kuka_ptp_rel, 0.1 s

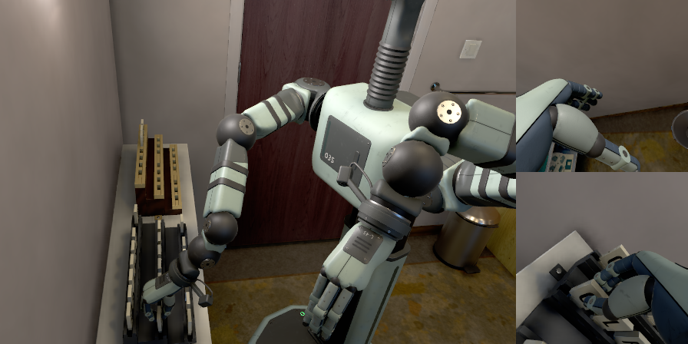R joints 93 -14 48 57 59 13 8, 593 5 79, 0 -1 -100, 94 -35 1, 6, tips 13 30 104, 20 48 105, 6 48 106, -8 34 56. L joints 164 54 46 111 80 -9 -27, 461 343 433, 0 0 -100, -96 -29 0, 81, tips 13 10 103, 18 -89 104, 3 -89 105, -11 -90 102. Torso joints 802. Base. Camera 767 573 862, -48 -68 -55, -85 52 10

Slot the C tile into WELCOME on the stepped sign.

R: PTP_REL {A1 1.10, A2 0.35, A3 0.54, A4 1.14, A5 0.60, A6 -0.19, A7 0.33}
R: GRIP(4.8)
R: SET_middle({middle_x 0.1, middle_y 3.0, middle_z 0.3})
